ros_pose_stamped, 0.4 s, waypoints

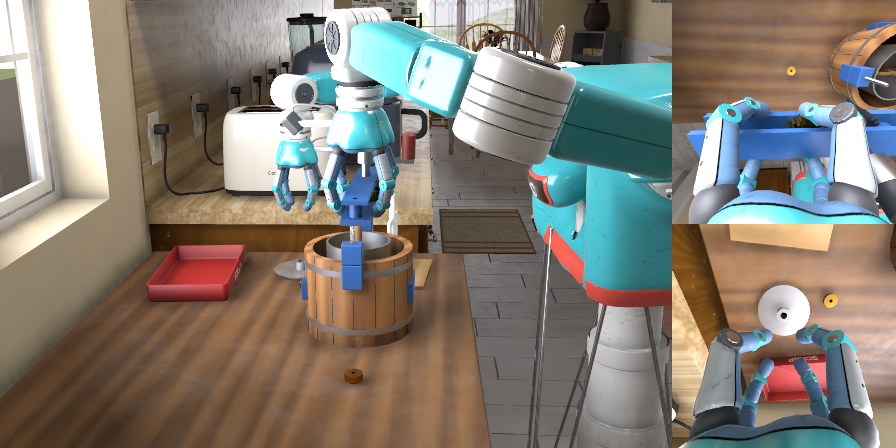R 550 -307 146, 0 -1 -100, 79 61 -1, 39, tips 0 -26 123, 26 0 123, 0 26 123, -26 0 123. L 436 197 271, 0 -3 -100, 61 -79 2, 46, tips 0 30 122, 30 0 122, 0 -30 122, -29 0 122. Base. Camera 455 1204 534, 1 -96 -28, -100 -1 -3
right_pose: {position: {x: 0.5497, y: -0.3074, z: 0.1463}, orientation: {x: 0.441, y: 0.898, z: -0.004, w: 0.002}}
right_gripper: {position: 0.0393}
right_thumb: {thumb_x: 0.0000, thumb_y: -0.0263, thumb_z: 0.1226}
right_index: {index_x: 0.0263, index_y: 0.0000, index_z: 0.1229}
right_middle: {middle_x: 0.0000, middle_y: 0.0264, middle_z: 0.1233}
right_ring: {ring_x: -0.0263, ring_y: 0.0000, ring_z: 0.1227}
left_pose: {position: {x: 0.4358, y: 0.1972, z: 0.2713}, orientation: {x: 0.947, y: 0.322, z: -0.003, w: 0.013}}
left_gripper: {position: 0.0464}
left_thumb: {thumb_x: 0.0000, thumb_y: 0.0303, thumb_z: 0.1218}
left_index: {index_x: 0.0300, index_y: 0.0000, index_z: 0.1216}
left_middle: {middle_x: 0.0000, middle_y: -0.0295, middle_z: 0.1219}
left_ring: {ring_x: -0.0292, ring_y: 0.0000, ring_z: 0.1217}
base: {forward: 0.0000, left: 0.0000, turn_left: 0.000}

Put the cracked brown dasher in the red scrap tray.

right_pose: {position: {x: 0.5417, y: -0.2880, z: 0.2338}, orientation: {x: 0.436, y: 0.900, z: -0.004, w: 0.001}}
right_gripper: {position: 0.0398}
right_thumb: {thumb_x: 0.0000, thumb_y: -0.0270, thumb_z: 0.1226}
right_index: {index_x: 0.0258, index_y: 0.0000, index_z: 0.1229}
right_middle: {middle_x: 0.0000, middle_y: 0.0263, middle_z: 0.1234}
right_ring: {ring_x: -0.0258, ring_y: 0.0000, ring_z: 0.1228}
left_pose: {position: {x: 0.4355, y: 0.1968, z: 0.2742}, orientation: {x: 0.947, y: 0.322, z: -0.004, w: 0.014}}
left_gripper: {position: 0.0325}
left_thumb: {thumb_x: 0.0000, thumb_y: -0.0008, thumb_z: 0.1053}
left_index: {index_x: -0.0130, index_y: -0.0010, index_z: 0.0917}
left_middle: {middle_x: 0.0020, middle_y: 0.0135, middle_z: 0.0919}
left_ring: {ring_x: 0.0137, ring_y: -0.0010, ring_z: 0.0917}
base: {forward: -0.0003, left: 0.0001, turn_left: -0.001}
